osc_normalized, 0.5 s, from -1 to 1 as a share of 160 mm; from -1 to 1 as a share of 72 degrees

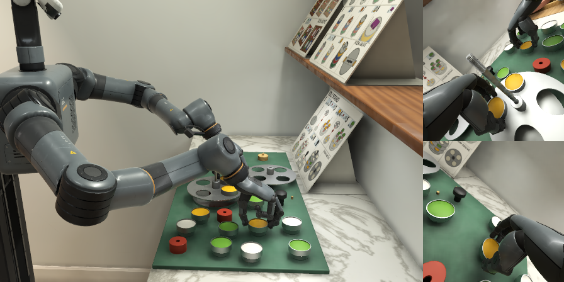R 612 -244 48, 0 0 -100, 98 -17 0, 47, tips 17 14 124, 26 77 125, 6 77 125, -13 40 66. L 582 2 70, 0 0 -100, -87 49 0, 49, tips 16 -13 124, 26 -78 125, 6 -78 125, -13 -42 57. Base. Camera 344 -1139 561, 15 94 -31, 99 -16 0

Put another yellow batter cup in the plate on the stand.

[0.003, 0.004, -0.011, 0.000, 0.000, 0.000, 0.40, 0.005, 0.120, -0.025, -0.008, -0.055, -0.012, 0.000, -0.046, -0.018, 0.001, 0.001, -0.015, 0.183, 0.073, 0.420, -0.002, -0.001, 0.144, -0.25, 0.000, 0.027, 0.000, 0.007, -0.036, 0.000, 0.000, -0.036, 0.000, 0.000, 0.010, 0.050, 0.000, 0.000, 0.000]
